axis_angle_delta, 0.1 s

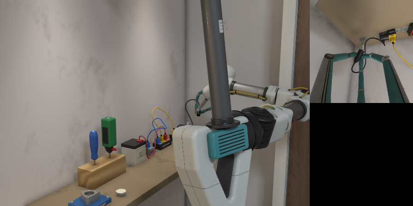R 680 -588 134, 71 -14 -69, 47 82 32, 9, tips 0 -22 198, 5 3 196, -5 2 196. Base. Camera -611 755 590, 75 -62 -22, -64 -77 -2

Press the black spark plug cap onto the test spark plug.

position: 1.8 0.1 0.2; rotation: -0.68 -0.67 0.29 12.1; gripper: 1.5; thumb: 0.0 2.8 -1.0; index: -1.0 -2.1 -0.9; middle: 0.7 -1.9 -0.7
base: 0.0 0.0 0.0
